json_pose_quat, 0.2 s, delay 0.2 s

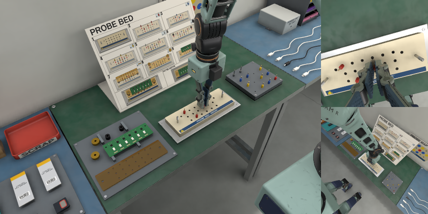R 466 -2 59, 0 0 -100, 6 -100 0, 6. Base. Camera -8 411 690, 61 -32 -72, -51 -86 -5
{"arm": {"position": [0.466, -0.002, 0.059], "rotation": [0.001, 1.000, 0.029, -0.002], "gripper": 0.006}, "base": [0.000, 0.000, 0.000]}

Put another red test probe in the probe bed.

{"arm": {"position": [0.466, -0.002, 0.051], "rotation": [0.002, 1.000, 0.028, -0.002], "gripper": 0.000}}
